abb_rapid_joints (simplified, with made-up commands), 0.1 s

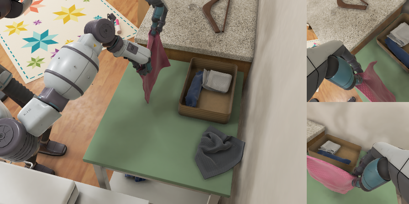R joints 106 37 -65 113 53 -86 77, 750 -12 260, 2 26 -96, 100 -6 0, 0, tips 22 44 154, 32 63 155, 6 59 153. L joints 142 43 -104 95 98 -96 128, 758 191 296, -9 -43 -90, -18 -88 44, 0, tips 20 -48 153, 31 -68 155, 5 -67 154. Torso joints 406. Camera 1004 -855 1079, -16 63 -76, 97 23 -1
T_ROB_R: MoveAbsJ [105.8,36.7,-65.2,112.8,53.3,-86.1,77.3], v10, fine, tool0;
T_ROB_R: g_MoveTo 0.0;
T_ROB_R: Set_thumb [22.5,44.3,154.4];
T_ROB_R: Set_index [32.0,63.5,155.3];
T_ROB_R: Set_middle [5.7,59.4,153.4];
T_ROB_L: MoveAbsJ [141.7,42.5,-104.3,95.3,97.7,-96.5,128.5], v10, fine, tool0;
T_ROB_L: g_MoveTo 0.0;
T_ROB_L: Set_thumb [19.8,-48.0,152.7];
T_ROB_L: Set_index [30.9,-67.9,154.7];
T_ROB_L: Set_middle [5.2,-66.7,153.6];
Set_torso [406.1];

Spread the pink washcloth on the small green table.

T_ROB_R: MoveAbsJ [108.2,34.4,-66.4,111.1,53.6,-89.2,75.8], v100, fine, tool0;
T_ROB_R: Set_thumb [23.9,70.9,144.6];
T_ROB_R: Set_index [29.0,46.5,148.6];
T_ROB_R: Set_middle [6.3,54.7,150.9];
T_ROB_L: MoveAbsJ [141.6,43.9,-105.1,95.2,98.8,-94.9,128.0], v80, fine, tool0;
T_ROB_L: Set_thumb [23.9,-68.1,145.5];
T_ROB_L: Set_index [29.6,-54.7,149.5];
T_ROB_L: Set_middle [5.8,-61.3,151.3];
